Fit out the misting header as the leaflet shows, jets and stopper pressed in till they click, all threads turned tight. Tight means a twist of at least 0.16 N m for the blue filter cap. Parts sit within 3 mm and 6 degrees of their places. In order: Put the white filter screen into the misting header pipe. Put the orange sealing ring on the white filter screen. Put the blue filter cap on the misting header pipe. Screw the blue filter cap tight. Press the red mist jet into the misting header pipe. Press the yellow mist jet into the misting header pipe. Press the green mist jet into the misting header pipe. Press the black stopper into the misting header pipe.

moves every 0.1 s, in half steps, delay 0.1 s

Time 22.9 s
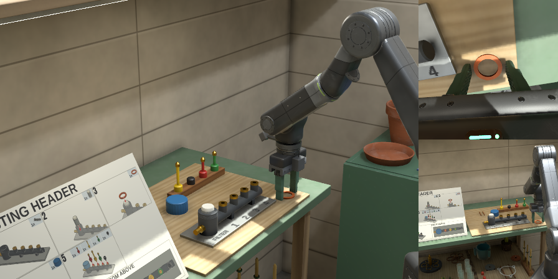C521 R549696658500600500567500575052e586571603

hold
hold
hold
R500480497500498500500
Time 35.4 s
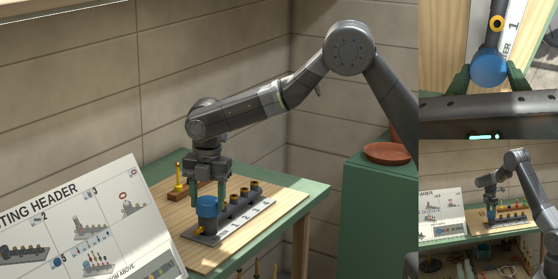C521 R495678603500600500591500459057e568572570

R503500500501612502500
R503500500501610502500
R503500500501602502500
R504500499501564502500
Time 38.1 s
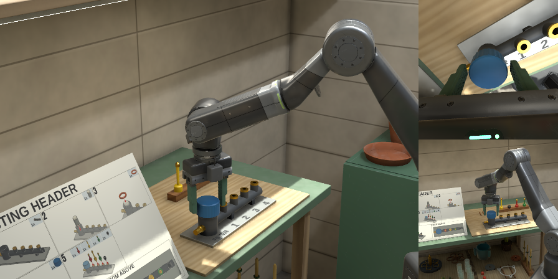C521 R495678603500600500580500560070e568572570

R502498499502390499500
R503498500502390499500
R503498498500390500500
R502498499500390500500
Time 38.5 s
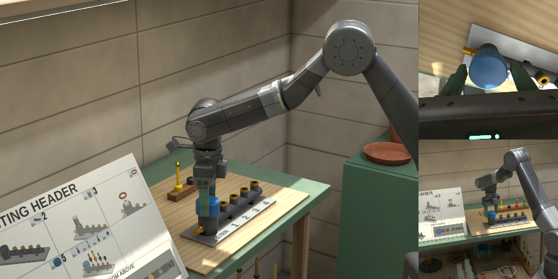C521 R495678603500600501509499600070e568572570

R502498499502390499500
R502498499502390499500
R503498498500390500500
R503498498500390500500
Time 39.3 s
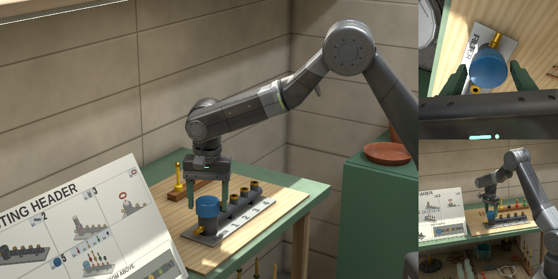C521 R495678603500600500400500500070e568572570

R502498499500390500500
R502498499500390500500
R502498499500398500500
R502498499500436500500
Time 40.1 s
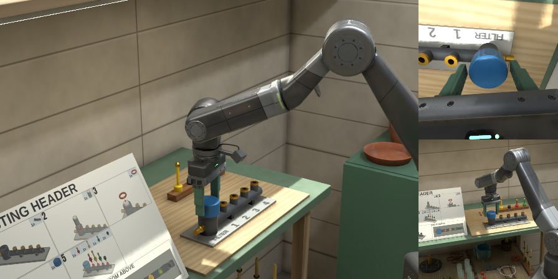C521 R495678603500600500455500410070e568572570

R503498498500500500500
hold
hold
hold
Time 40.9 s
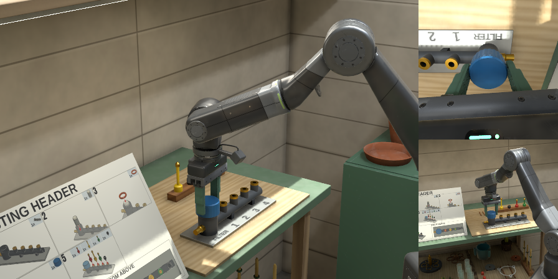C521 R495678603500600501443500418057e568572570

R502498499500610503500
R503498500500610503500
R503498500498610501500
R503498500500612503500
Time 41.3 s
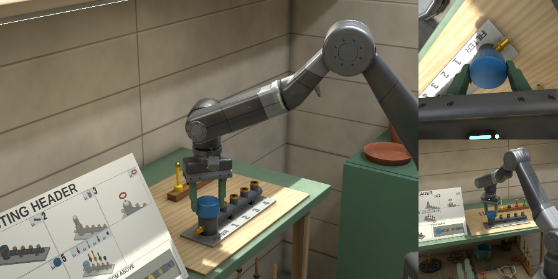C521 R495678603500600501401500484057e568572570

R503500500500612503500
R503500500500610503500
R503498500501610502500
R504498499501610502500
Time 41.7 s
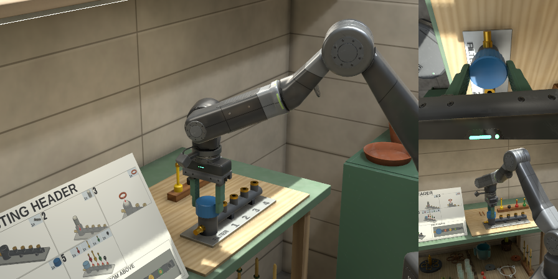C521 R495678603500600500422500562057e568572570

R504498499501610502500
R504498499501610502500
R504498499501610502500
R504500499501610502500
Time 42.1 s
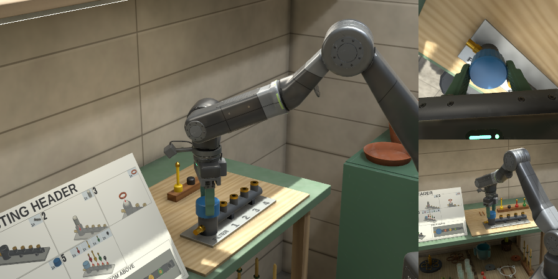C521 R495678603500600500493500600057e568572570

R504500499501612502500
R504500499500612500500
R504500499500610500500
R503500498500610500500
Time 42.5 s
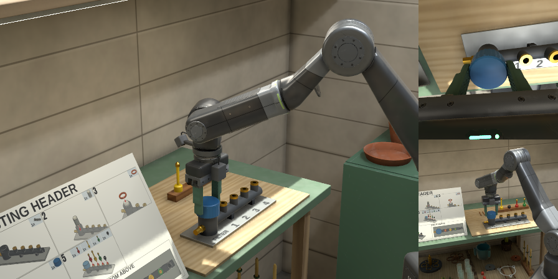C521 R495678603500600500569500573057e568572570

R503500498500610500500
R503500498500610500500
R503500498498610501500
R503500498500610503500
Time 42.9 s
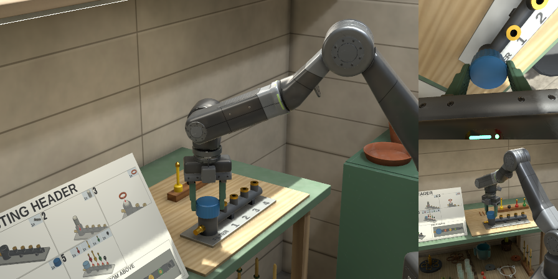C521 R495679604500600501600500499057e568572570

R503500498500610503500
R503498498500610503500
R503498498501610502500
R502500499501610502500
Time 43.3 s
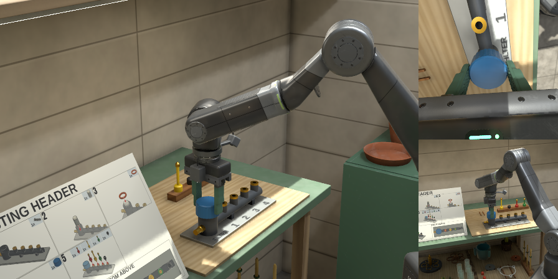C521 R495679603500600500567500426057e568572570

R502498499501604502500
R502498499501566502500
hold
hold
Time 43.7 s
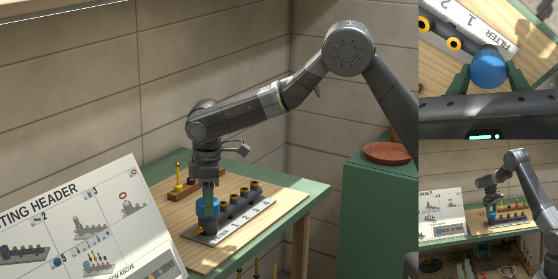C521 R495679603501600500504500400057e568572570

R502498499501500502500
R502498499501500502513
hold
hold
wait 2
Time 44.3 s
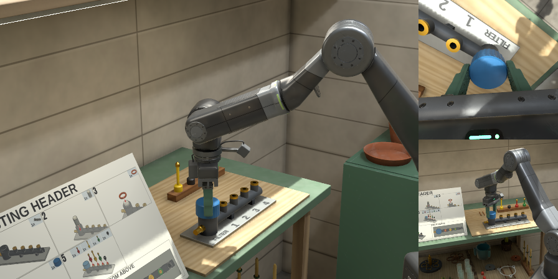C521 R495679603500600500503500400067e568572570

hold
R502498499500492500500
R502498499500454500500
R502498499500414500500
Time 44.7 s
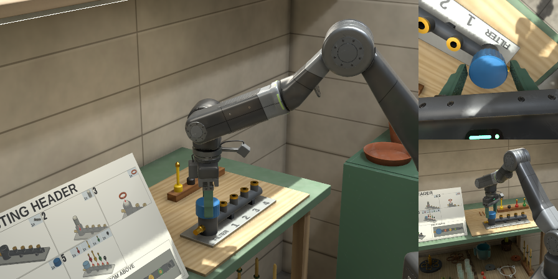C521 R495679603500600500510500400070e568572570

R503498498500394500500
R503498498500390500500
R502498499500390500500
R502498499500390500500
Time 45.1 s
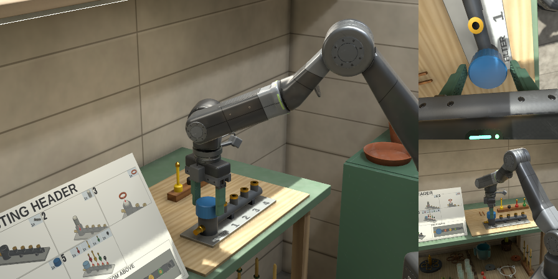C521 R495679603500600500577500436070e568572570

R502500499502390499500
R502498499502390499500
R502498499500390500500
R503498500500390500500
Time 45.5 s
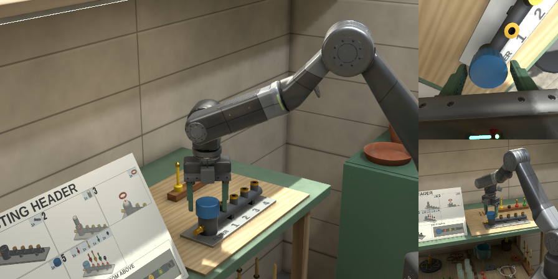C521 R495679603500600501599500513070e568572570

R504498499500390500500
R503498498500390500500
R502498499500390500500
R502498499502390499500
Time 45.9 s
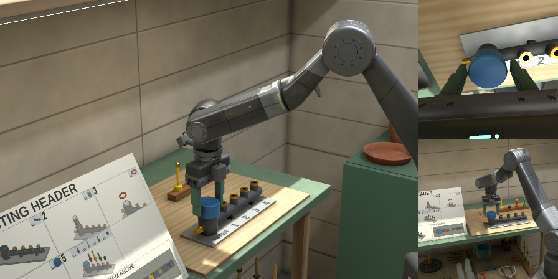C521 R495679603500600500557500582070e568572570

R502498499502390499500
R502498499500390500500
R502498499500390500500
R503498498502390499500
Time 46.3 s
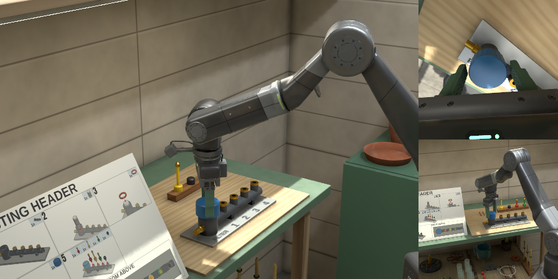C521 R495679603500600500478500598070e568572570

R503498498502390499500
R502498499500390500500
R502498499500390500500
R502498499500390500500
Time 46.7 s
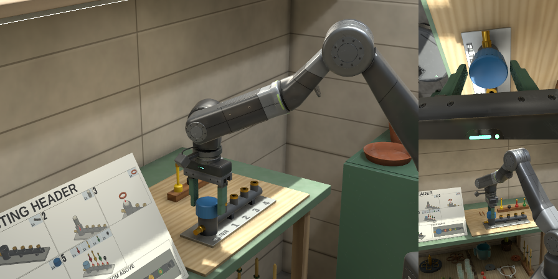C521 R495679603500600500413500550070e568572570

R502498499500390500500
R502498499500390500500
R503498498502390499500
R503498498503390500500
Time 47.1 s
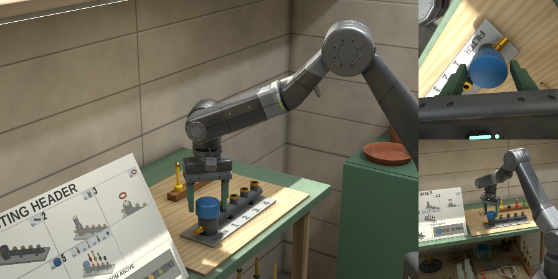C521 R495679603500600500405500470070e568572570

R502498499500390500500
R503498500500398500500
R503498500500436500500
hold
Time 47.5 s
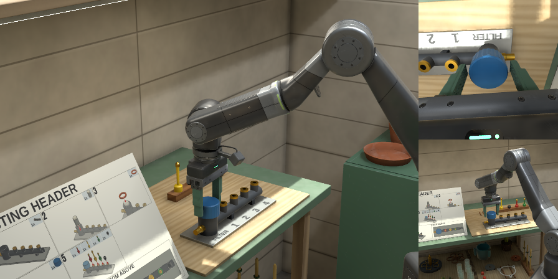C521 R495679603500600501451500413070e568572570

hold
R502498499500500500483
hold
hold
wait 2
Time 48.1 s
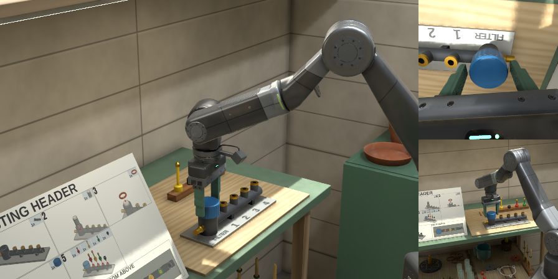C521 R495679603500600500455500411062e568572570

hold
R503500498500508500500
R503500498500546500495
R503500498500586500500
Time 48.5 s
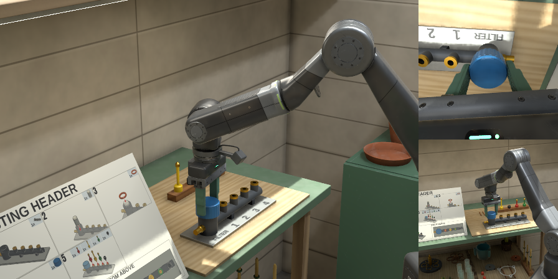C521 R495679603500600500453500412057e568572570

R502500499501606502500
R502500499501610502500
R502500499500610503500
R502500499498610501500
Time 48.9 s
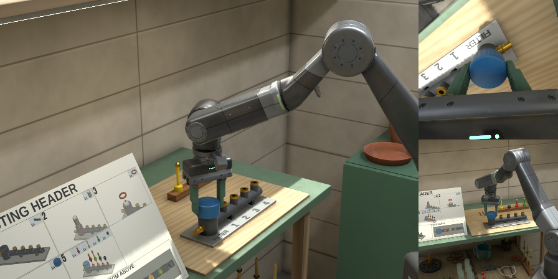C521 R495679603500600501406500465057e568572570

R502500499498610501500
R502500499500610503500
R504500499501612502500
R504500499500612503500
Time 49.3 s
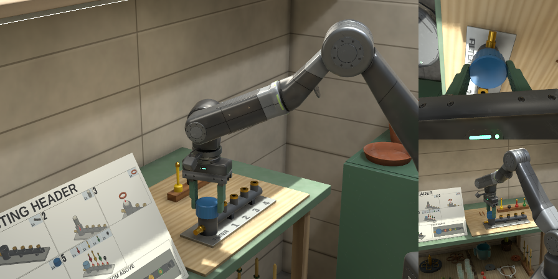C521 R495679603500600500411500545057e568572570

R504500499500610503500
R504500499501610502500
R503500498501610502500
R503500498501610502500
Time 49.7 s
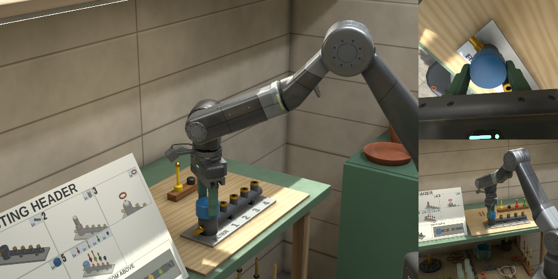C521 R495679603500600500473500596057e568572570

R503500498501610502500
R504500499500610500500
R504500499500610500500
R503500498500610500500
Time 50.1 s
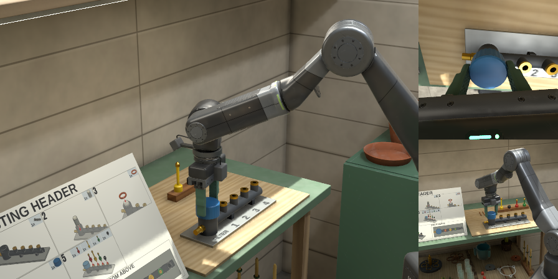C521 R495679603500600500552500585057e568572570

R503500498500610500500
R503500498500610500500
R503500498500612500500
R503500498501612502500
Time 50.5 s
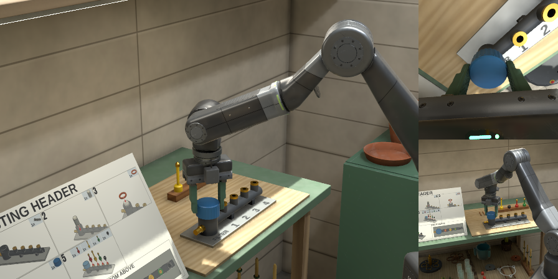C521 R495679603500600500598500519057e567572570

R503500498501610502500
R503500498500610503500
R503500498500610503500
R503500498500610503500
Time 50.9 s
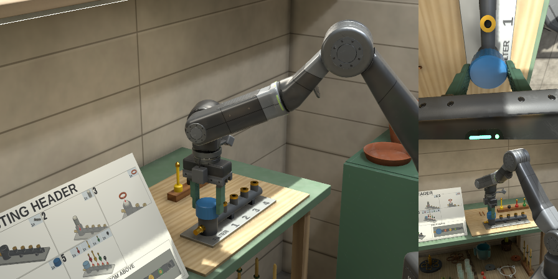C521 R495679603500600501580500440057e567572570

R502500499500610503500
R502500499501602502500
R502498499501564502500
R502498499501524502500
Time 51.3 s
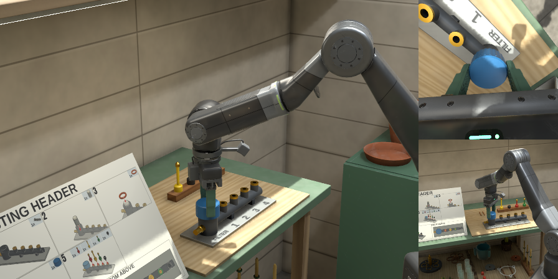C521 R495679603500600500513500401057e567572570

hold
hold
R502498499501500502513
hold
hold
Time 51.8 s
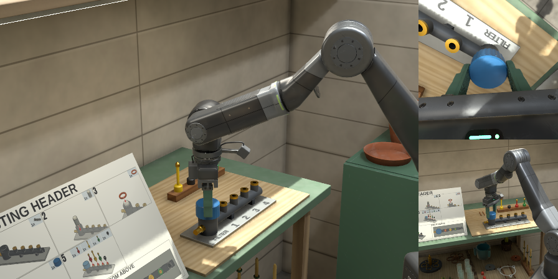C521 R495679603500600500502500400057e567572570

hold
R503498498500492500500
R503498498500456500500
R502498499500418500500
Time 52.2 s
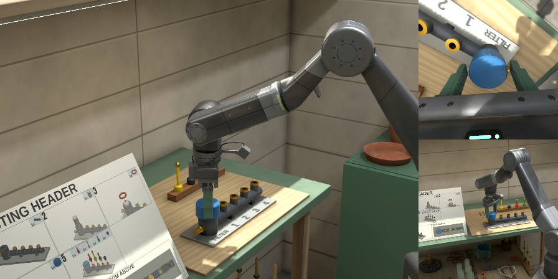C521 R495679603500600500504500400070e568572570

R502498499502400499500
R502498499502396499500
R502498499500396500500
R503498500500396500500
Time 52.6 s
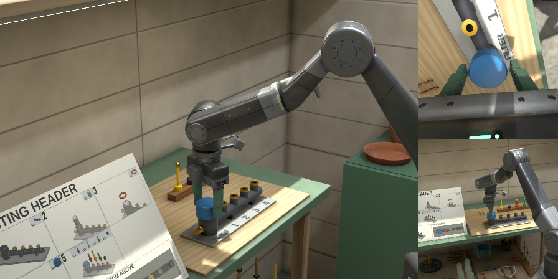C521 R495679603500600501567500425070e567572570

R503498500500396500500
R502498499500396500500
R502498499500396500500
R503498498500396500500
